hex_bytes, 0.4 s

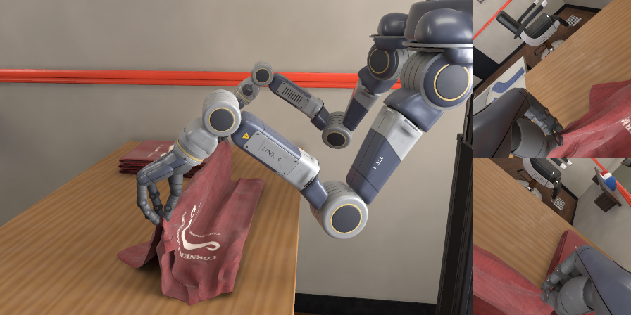R -49 354 1440, -5 100 0, -99 -5 16, 0, tips 16 38 125, 21 51 126, 3 48 125, -13 47 122, -27 48 109. L -146 355 843, -4 100 0, 99 4 -16, 0, tips 15 -36 125, 22 -50 126, 4 -51 126, -13 -48 122, -28 -49 109. Base. Camera 1309, 0 28 96, 100 0 0

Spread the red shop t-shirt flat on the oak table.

80365068C7C7803803FFF8008008008008008008008008008008008008008008008049A868C84180A802FFF800800800800800800800800800800800800800800800800800800
